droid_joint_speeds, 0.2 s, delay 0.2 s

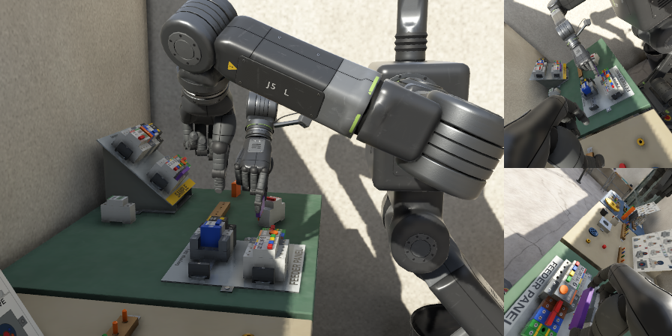R joints 100 21 -103 118 86 -41 8, 306 77 136, 1 -1 -100, -1 100 -1, 44, tips 15 6 124, 14 86 125, 6 45 63, -10 42 56, -22 42 51. L joints 108 92 -84 98 129 -98 -64, 313 435 283, 0 -1 -100, -17 99 -1, 33, tips 15 -13 124, 15 -79 125, 7 -43 74, -10 -41 66, -21 -39 60. Torso joints 299. Base. Camera 160 1099 458, 16 -96 -23, -99 -16 1

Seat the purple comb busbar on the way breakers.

[-0.05, -0.49, -0.06, -0.12, -0.41, 0.00, 0.57, 0.70, 0.000, 0.000, 0.000, 0.000, 0.000, 0.000, 0.000, 0.000, 0.000, 0.000, 0.000, 0.000, 0.000, 0.000, 0.000, 0.03, -0.01, 0.03, 0.00, 0.01, -0.03, 0.04, 0.65, 0.000, 0.000, 0.000, 0.000, 0.000, 0.000, 0.000, 0.000, 0.000, 0.000, 0.000, 0.000, 0.000, 0.000, 0.000, -0.013, 0.000, 0.000, 0.00]
